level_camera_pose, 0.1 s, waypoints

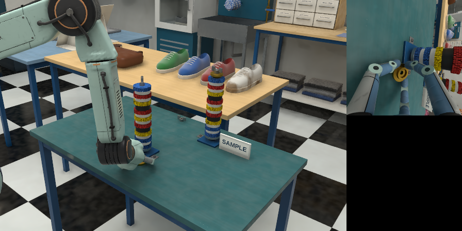R -108 588 978, 13 56 82, 73 -61 30, 29, tips 0 -18 148, 8 5 147, -34 21 147. Base. Camera 612, 1 41 91, 100 -2 0
R473647495513556582573439530029t500500500i500500500m500500500 B500500500

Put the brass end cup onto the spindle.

R474642492513556582573439530015t500506498m513490496
